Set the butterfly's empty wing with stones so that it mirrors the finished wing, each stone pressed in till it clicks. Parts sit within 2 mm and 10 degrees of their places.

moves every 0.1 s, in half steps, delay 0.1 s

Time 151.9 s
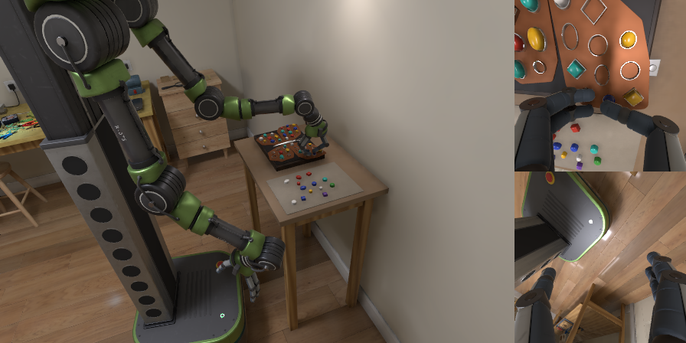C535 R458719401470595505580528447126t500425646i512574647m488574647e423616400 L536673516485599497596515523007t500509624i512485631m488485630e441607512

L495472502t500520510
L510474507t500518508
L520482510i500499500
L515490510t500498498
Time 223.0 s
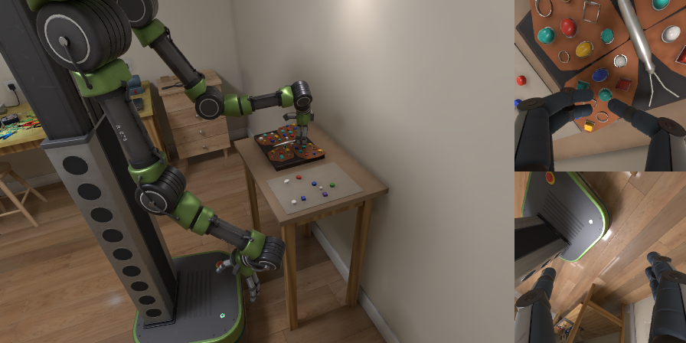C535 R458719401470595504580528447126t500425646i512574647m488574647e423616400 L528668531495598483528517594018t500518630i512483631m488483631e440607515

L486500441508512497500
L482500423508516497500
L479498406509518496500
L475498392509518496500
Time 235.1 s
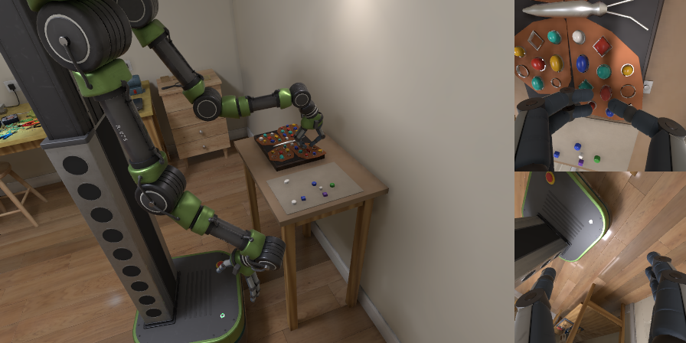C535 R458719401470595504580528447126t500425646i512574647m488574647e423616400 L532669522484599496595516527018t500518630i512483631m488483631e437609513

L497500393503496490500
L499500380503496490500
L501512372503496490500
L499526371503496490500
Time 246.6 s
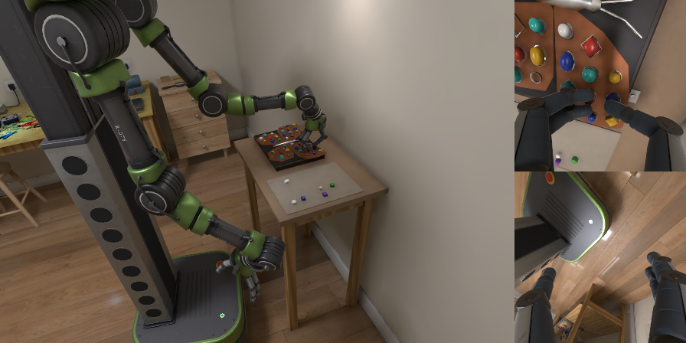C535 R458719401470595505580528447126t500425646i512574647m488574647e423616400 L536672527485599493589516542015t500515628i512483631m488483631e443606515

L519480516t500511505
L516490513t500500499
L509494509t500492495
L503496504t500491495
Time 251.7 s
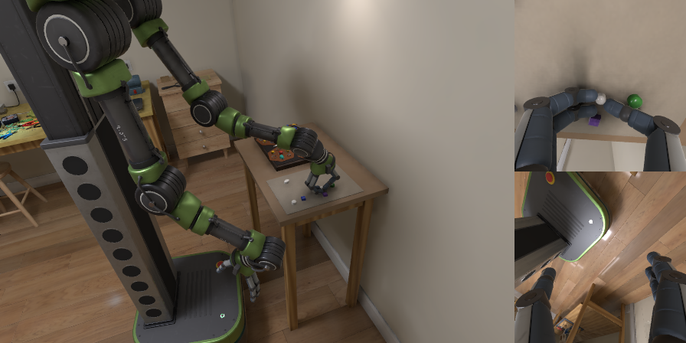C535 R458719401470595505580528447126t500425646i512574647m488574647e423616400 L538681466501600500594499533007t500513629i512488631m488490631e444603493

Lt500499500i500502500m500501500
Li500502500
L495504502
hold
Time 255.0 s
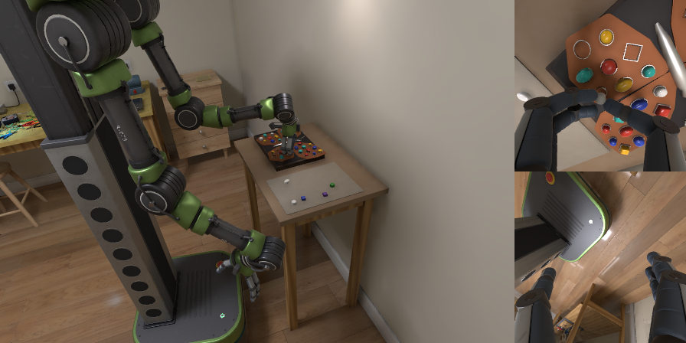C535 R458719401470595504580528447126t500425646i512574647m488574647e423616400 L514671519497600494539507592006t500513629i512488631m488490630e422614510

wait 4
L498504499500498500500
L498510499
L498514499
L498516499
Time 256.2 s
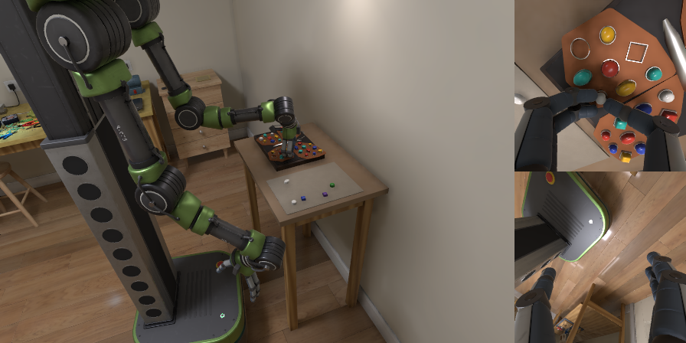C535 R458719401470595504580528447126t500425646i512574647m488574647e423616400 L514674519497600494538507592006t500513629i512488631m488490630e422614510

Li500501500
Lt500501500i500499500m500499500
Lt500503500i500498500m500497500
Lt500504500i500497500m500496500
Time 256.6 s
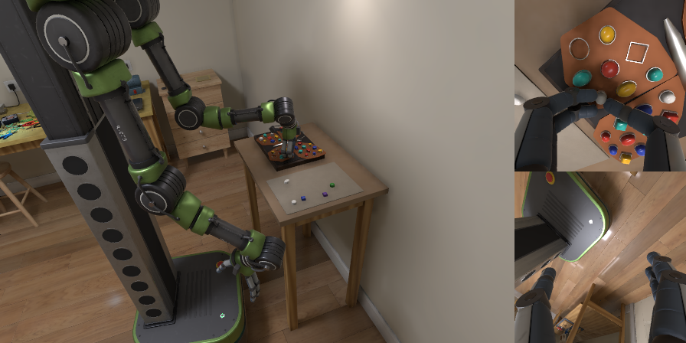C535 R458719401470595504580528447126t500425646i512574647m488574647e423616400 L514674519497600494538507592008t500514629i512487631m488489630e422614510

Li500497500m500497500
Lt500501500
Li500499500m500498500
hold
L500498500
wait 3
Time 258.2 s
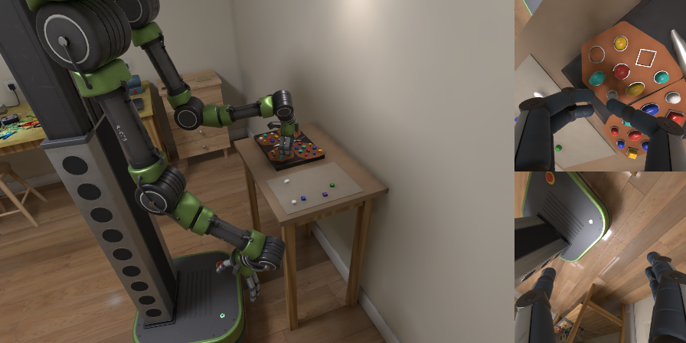C535 R458719401470595504580528447126t500425646i512574647m488574647e423616400 L511670515494599485538516591014t500516629i512485631m488485631e421614511

L497524501
L498526504
L498526504
L498528504t500503503
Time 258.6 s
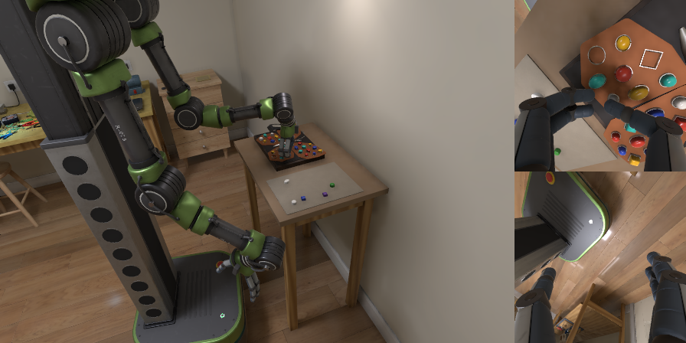C535 R458719401470595505580528447126t500425646i512574647m488574647e423616400 L511672516494599485537517591010t500512626i512485631m488485631e421614511

L498528504t500505505
Lt500507507
Lt500510508
L495518497t500512510
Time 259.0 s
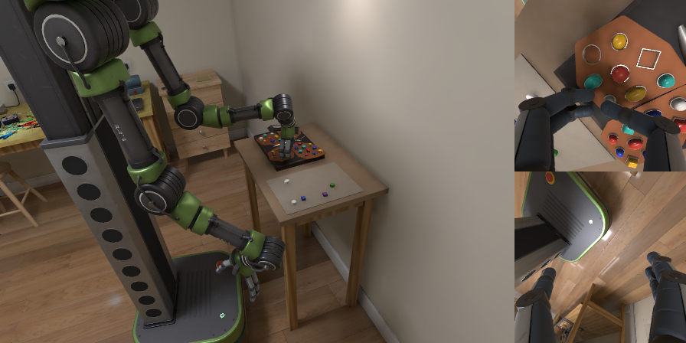C535 R458719401470595505580528447126t500425646i512574647m488574647e423616400 L511673516494599485537516591007t500509624i512485631m488485631e422614511

L492498494t500514511i500501500
L493478492t500517511i500499500m500498500
L495472502t500518510
L499474515t500516507i500498500
L501482523t500512504
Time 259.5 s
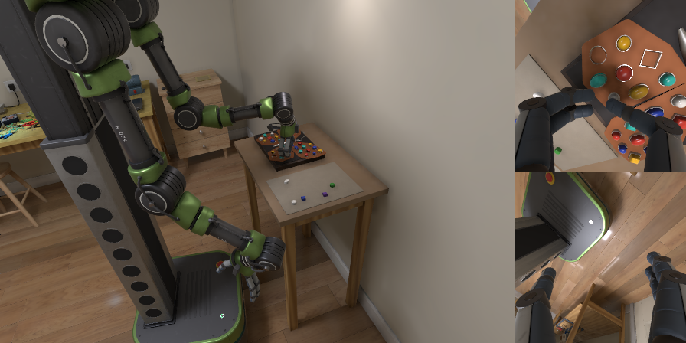C535 R458719401470595505580528447126t500425646i512574647m488574647e423616400 L511670515494599485538517591020t500521633i512484631m488484631e421614511

L501490521t500499498
L500494513t500491495
L499496506
Lt500494497
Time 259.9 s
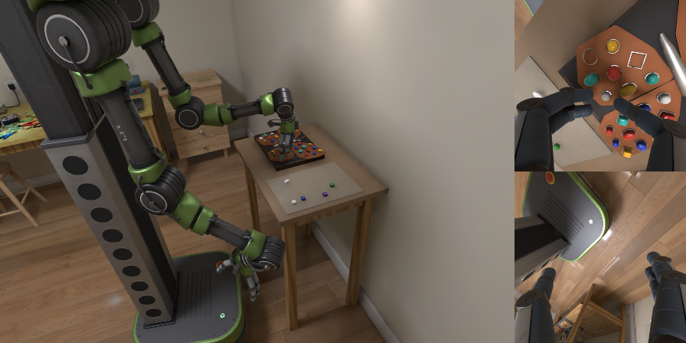C535 R458719401470595504580528447126t500425646i512574647m488574647e423616400 L511669519493598484537517591022t500522632i512483631m488483631e422614511

hold
hold
L499500484501500498500
L498500465503502499500
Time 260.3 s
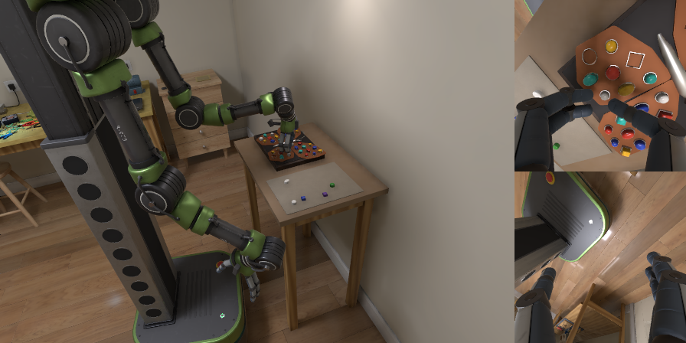C535 R458719401470595504580528447126t500425646i512574647m488574647e423616400 L511668518493599484537517591018t500519630i512483631m488483631e422614511

L498500438505504498500
L498500418506504497500
L499500398506504497500
L498504386506504497500
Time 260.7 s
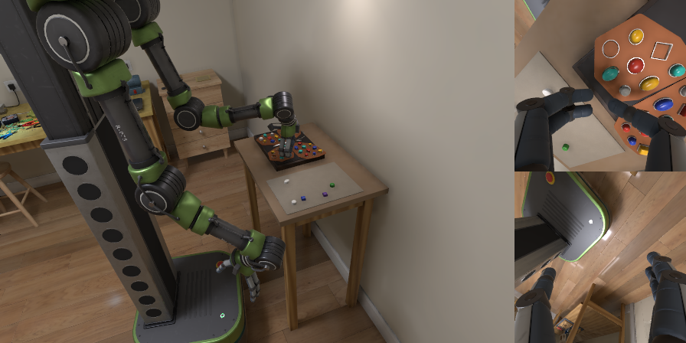C535 R458719401470595504580528447126t500425646i512574647m488574647e423616400 L511669509494599487539514591018t500519630i512483631m488483631e421614509

L499522380506504497500
L498538377506504497500
L498540377506506497500
L497528375506506497500
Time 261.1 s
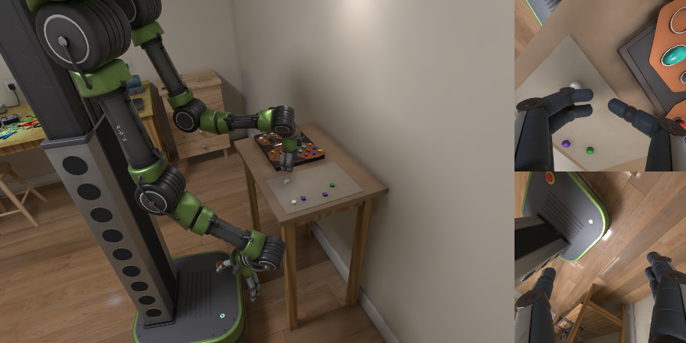C535 R458719401470595504580528447126t500425646i512574647m488574647e423616400 L511673489496600492542509590018t500519630i512483631m488483631e423613504

L499514376506506497500
L498506377506504497500
L498502386505504496500
L498502395505504496500
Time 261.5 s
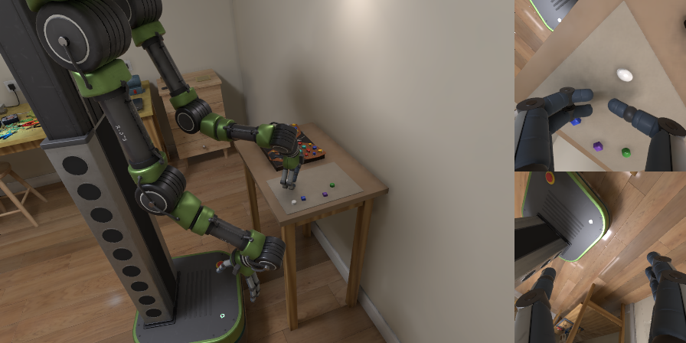C535 R458719401470595504580528447126t500425646i512574647m488574647e423616400 L511676466498600497545504589018t500519630i512483631m488483631e429610494

L498502413504504497500
L497502431505504498500
L497502453504504497500
L498500470
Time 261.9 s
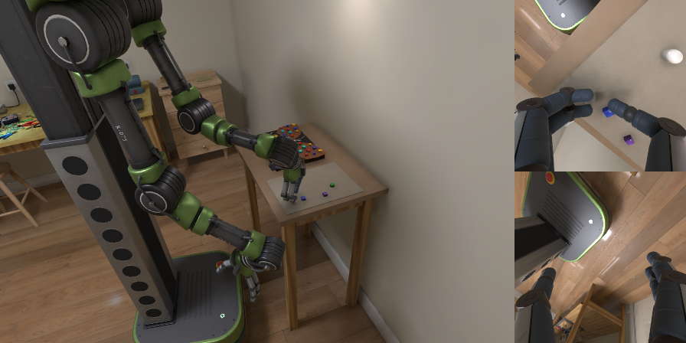C535 R458719401470595505580528447126t500425646i512574647m488574647e423616400 L511676454499600499547501588018t500519630i512483631m488483631e433608488

L497500485501502498500
L499500493
hold
hold
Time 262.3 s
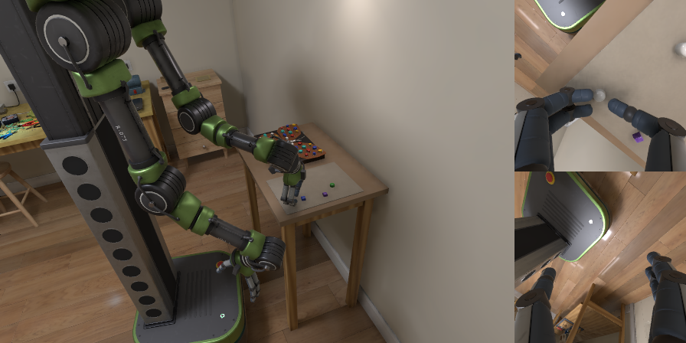C535 R458719401470595505580528447126t500425646i512574647m488574647e423616400 L511676451500600500548500588018t500519630i512483631m488483631e434606486

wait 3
L498506504
L498516504
L498522504
L496524503
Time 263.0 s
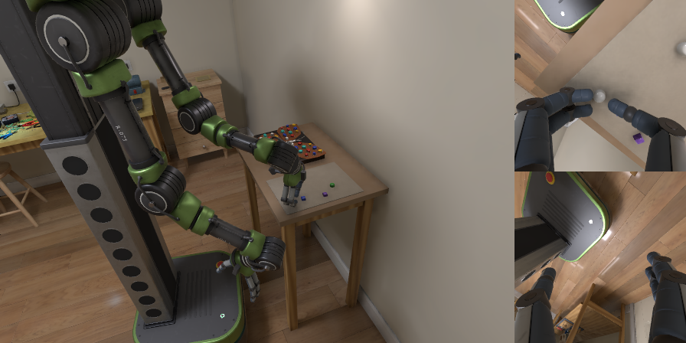C535 R458719401470595505580528447126t500425646i512574647m488574647e423616400 L511677451500600500548500588018t500519630i512483631m488483631e434606486

L496520503
L497516501
hold
hold
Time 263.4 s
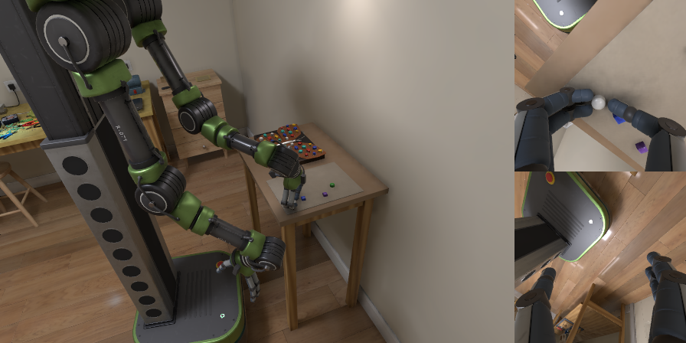C535 R458719401470595505580528447126t500425646i512574647m488574647e423616400 L511681451500600500548500588018t500518629i512483631m488483631e434606485

hold
L497504501499500502500t500497501i500504500m500504500
Lt500496501i500505500m500505500
Li500505500m500505500
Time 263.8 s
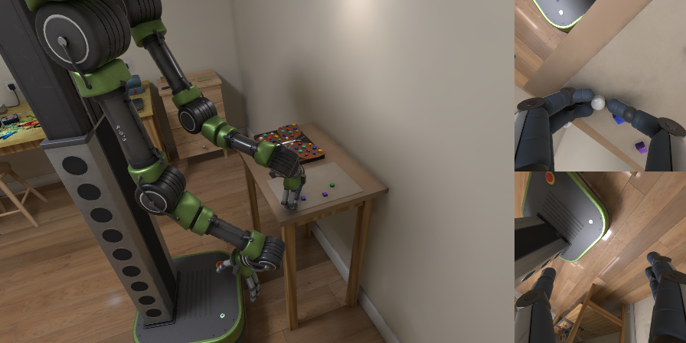C535 R458719401470595505580528447126t500425646i512574647m488574647e423616400 L511681451500600500548500588015t500517629i512485631m488485631e435606485

Li500501500m500501500
Lt500499499i500501499m500501499
hold
Lt500498499i500502499m500502499
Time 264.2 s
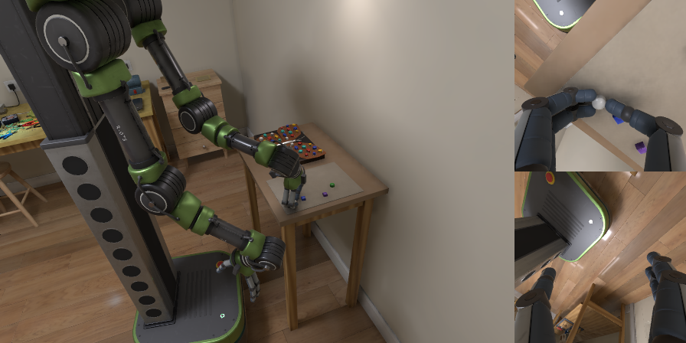C535 R458719401470595505580528447126t500425646i512574647m488574647e423616400 L511681451500600500548500588011t500515628i512487631m488488630e435606485

Lt500498500
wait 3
L497500501
hold
L497498501
L497494501
L497488501
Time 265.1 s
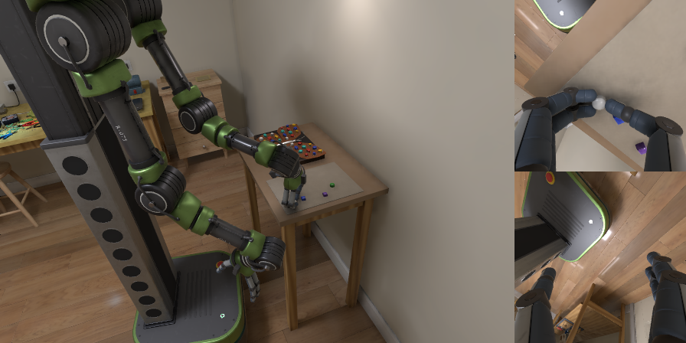C535 R458719401470595505580528447126t500425646i512574647m488574647e423616400 L511681451500600500548500588010t500515628i512487630m488488630e435606485

L497482501
L496476503
L493474517
L491472536498500499500
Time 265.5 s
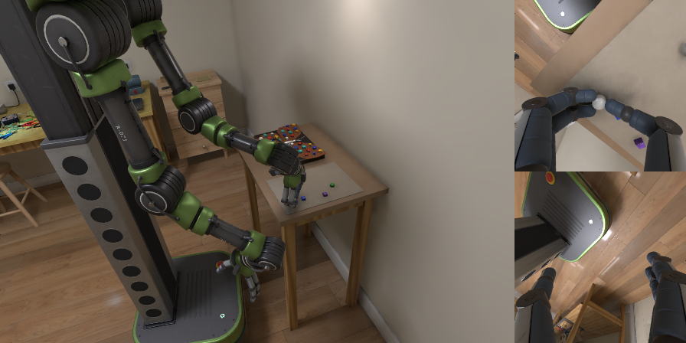C535 R458719401470595505580528447126t500425646i512574647m488574647e423616400 L511678451500600500548500588010t500515629i512487631m488488630e434606486

L487480561497500501500
L480488582
L476490603497500501500
L472488614497500501500
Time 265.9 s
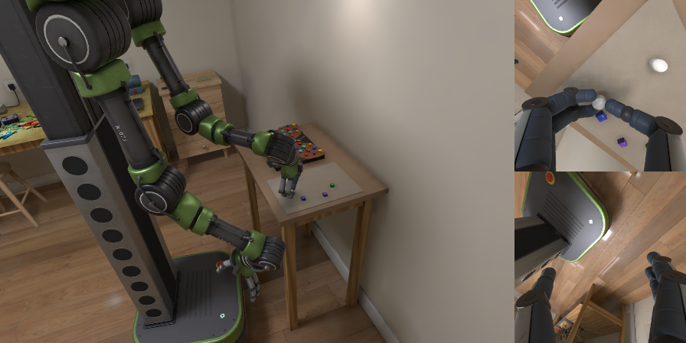C535 R458719401470595505580528447126t500425646i512574647m488574647e423616400 L508675463499600498548502588010t500515629i512487631m488488630e427611494

L473484621497500501500
L472482623497500501500
L472478623497500501500i500502499
L469474624
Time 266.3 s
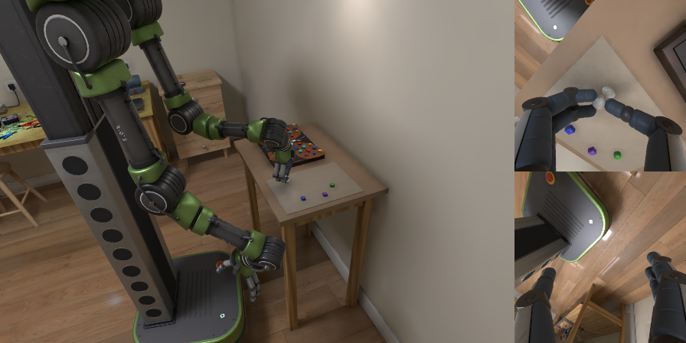C535 R458719401470595505580528447126t500425646i512574647m488574647e423616400 L504672484499600496548504588010t500514629i512487630m488488630e417615504

L469474624499500502500
L470478622499500502500
L474490615499500502500
L475502604499500502500
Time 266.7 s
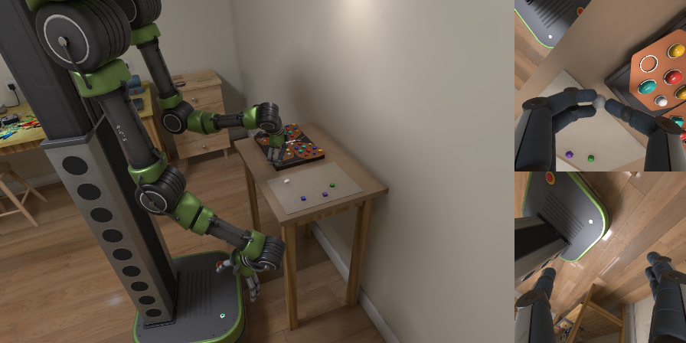C535 R458719401470595505580528447126t500425646i512574647m488574647e423616400 L500669504498600495548506588010t500514629i512487630m488488630e408616509

L479508588499500502500
L484510570
L489508548
L492504532500500500500
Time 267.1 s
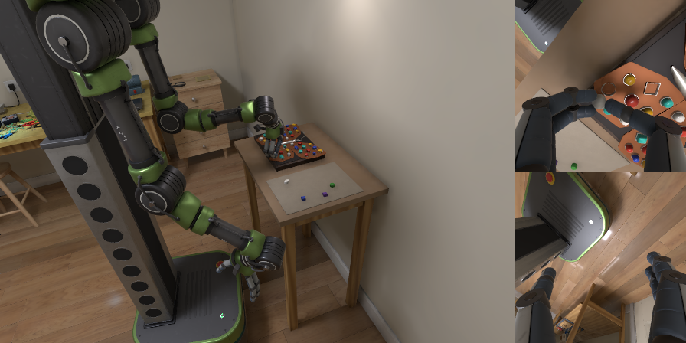C535 R458719401470595505580528447126t500425646i512574647m488574647e423616400 L497670517497600494548507588010t500514629i512487630m488488630e404617511

L496502516
hold
L497500501
hold
hold
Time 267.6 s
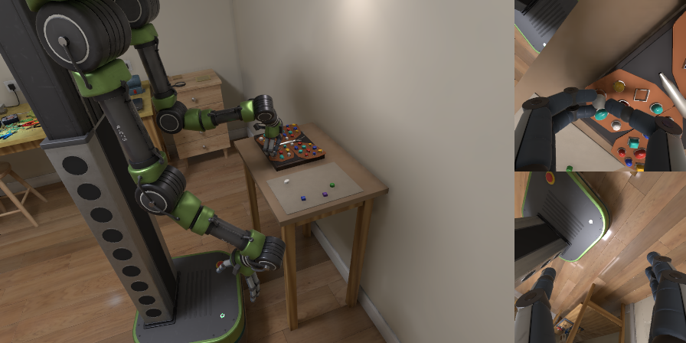C535 R458719401470595504580528447126t500425646i512574647m488574647e423616400 L497671519497600494548507588010t500514629i512487630m488488630e404617511

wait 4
L498500499
hold
hold
L499504497
L502510496
L502514496
L501516498
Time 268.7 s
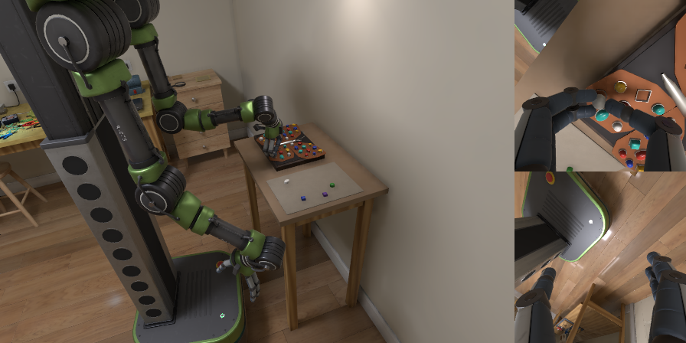C535 R458719401470595504580528447126t500425646i512574647m488574647e423616400 L497672518497600494548507588010t500514629i512487630m488488630e404617511

L498512499
L498510499
L497506501
hold
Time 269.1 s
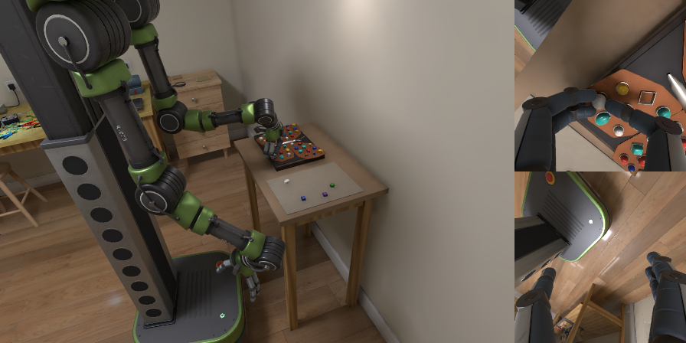C535 R458719401470595504580528447126t500425646i512574647m488574647e423616400 L497674518496600494548507588010t500514629i512487631m488488630e404617511

Lt500499500i500501500m500499500
Lt500501500i500499500
Lt500502500i500498500m500497500
Lt500503500i500497500m500496500
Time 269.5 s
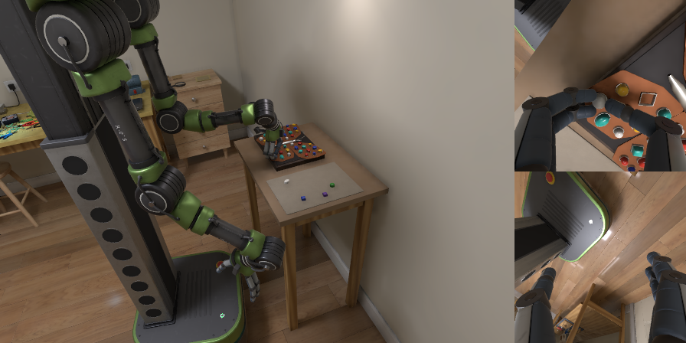C535 R458719401470595504580528447126t500425646i512574647m488574647e423616400 L497674518497600494548507588011t500515629i512487630m488488630e404617511

hold
L498500499t500501500
Li500498500
hold
Li500498501
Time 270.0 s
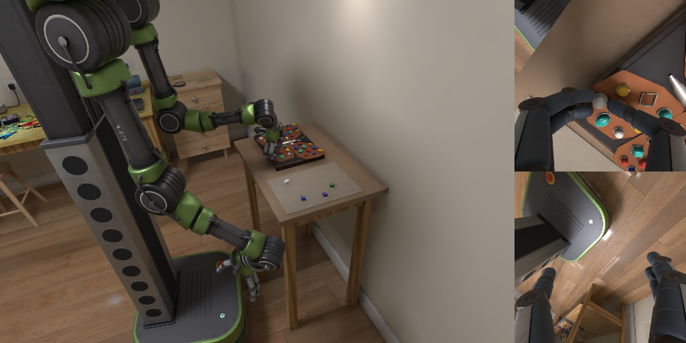C535 R458719401470595504580528447126t500425646i512574647m488574647e423616400 L497675518497600494548507588016t500517629i512484630m488484630e404617511

hold
Li500500501
Li500501500
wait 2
L499486502497500501500
L498474499494500503500t500499500
L492466489488500505500t500500501i500499499m500499500
L485470477486500506500i500499500
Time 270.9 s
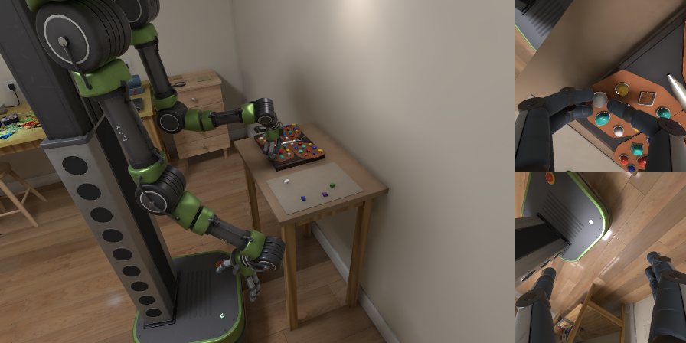C535 R458719401470595504580528447126t500425646i512574647m488574647e423616400 L497672518495600492548509587016t500517629i512484631m488484630e405617511

L483482473487500507500t500501500
L482494477490500506500t500501500
L489508486
L494518495
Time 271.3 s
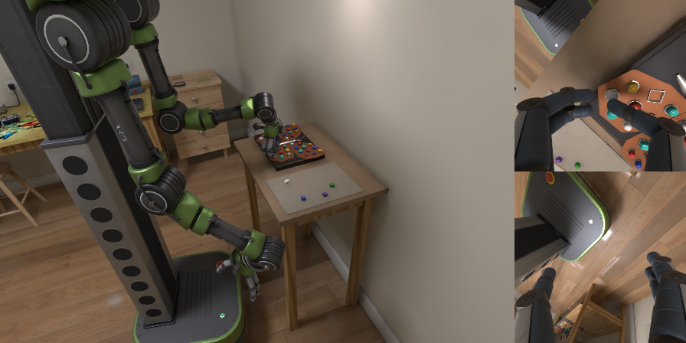C535 R458719401470595504580528447126t500425646i512574647m488574647e423616400 L495669514492599486547516587017t500518629i512483631m488483630e404617511

L498524499
L499524502
L501526503
L500530504t500503503
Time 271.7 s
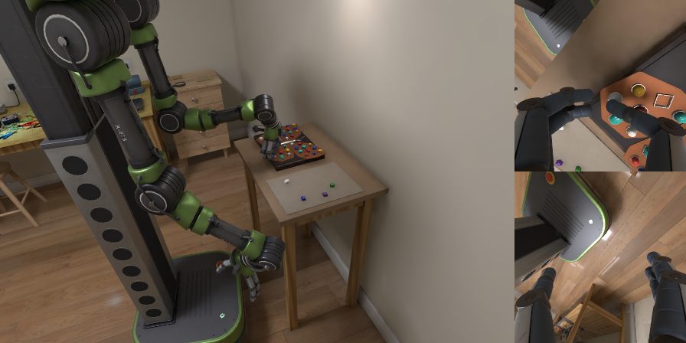C535 R458719401470595505580528447126t500425646i512574647m488574647e423616400 L494672514492599485547517587015t500515626i512483631m488483630e405616511

L499528502t500505505
L498526499t500508507
Lt500510509
L496520495t500512510
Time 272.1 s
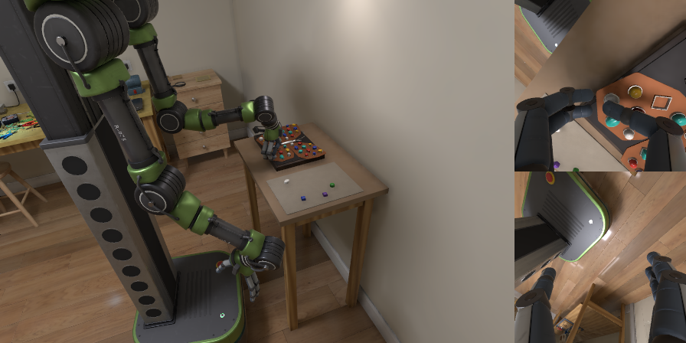C535 R458719401470595504580528447126t500425646i512574647m488574647e423616400 L495673515493599485547516587011t500511623i512483631m488483630e405616511

L495500493t500514511
L493480492t500515512
L497472501t500516511
L503474515t500514508
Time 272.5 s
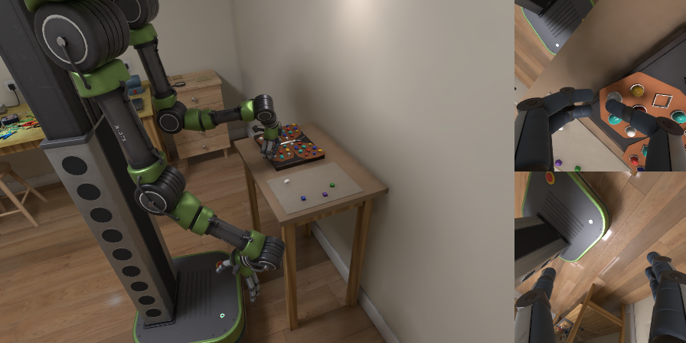C535 R458719401470595505580528447126t500425646i512574647m488574647e423616400 L494671514492599485547517587018t500518631i512483631m488483630e404617511

L508482524
L504492522t500502500
L502496514t500493495
Lt500491494
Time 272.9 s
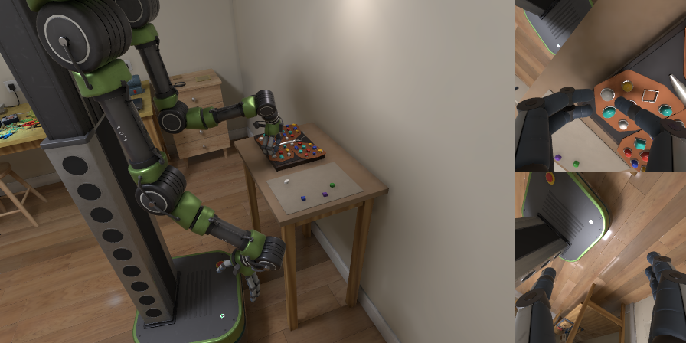C535 R458719401470595504580528447126t500425646i512574647m488574647e423616400 L496669517491598484547518586027t500527635i512483631m488483630e406617511

hold
L497498501t500496498
hold
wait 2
L503500486501500498500
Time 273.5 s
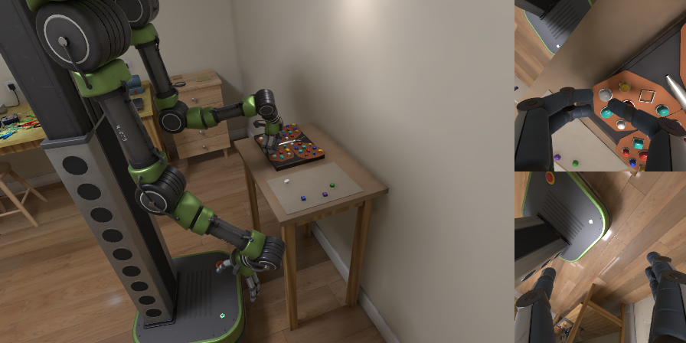C535 R458719401470595504580528447126t500425646i512574647m488574647e423616400 L496668517491598484547518587018t500518630i512483631m488483630e406616511

L512500468504502497500
L522500444504504497500
L528500424506506497500
L536500408506508497500
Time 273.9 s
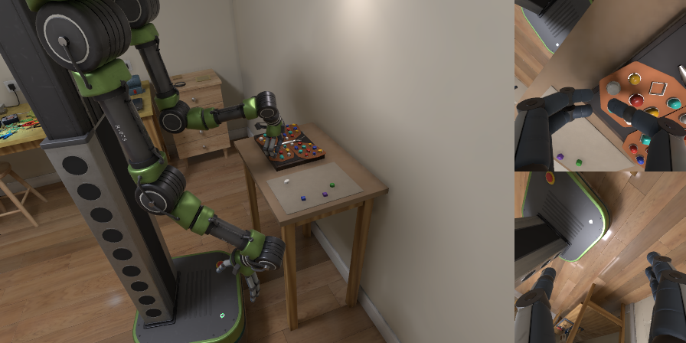C535 R458719401470595504580528447126t500425646i512574647m488574647e423616400 L498669512492599486548516586018t500518630i512483631m488483630e407616511

L540504397507508495500
L541518391506506497500
L542532389505506496500
L543536387505506496500
